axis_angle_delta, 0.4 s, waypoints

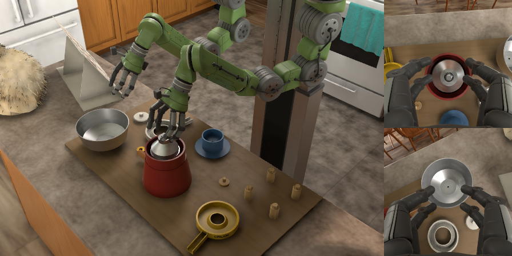R 586 -256 239, 54 -20 -82, -42 -90 -6, 45, tips 18 -30 146, 18 31 147, -18 31 146, -18 -30 147. L 630 34 234, 51 -7 -86, -12 -99 1, 59, tips 18 38 147, 18 -37 147, -18 -37 147, -18 37 147. Base. Camera 1249 840 1057, -53 -57 -63, -72 69 -1

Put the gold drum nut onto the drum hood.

right position: 0.5 7.6 -5.4; rotation: 0.34 0.27 -0.90 32.3; gripper: 4.5; index: 0.0 0.0 0.0; middle: 0.0 0.0 0.1; ring: 0.0 0.0 0.1
left position: -1.2 6.3 3.1; rotation: 0.04 -0.32 0.95 7.3; gripper: 11.0; thumb: 0.0 2.8 0.0; index: 0.0 -2.9 0.0; middle: 0.0 -2.9 0.0; ring: 0.0 2.9 0.0
base: 0.0 0.0 0.0
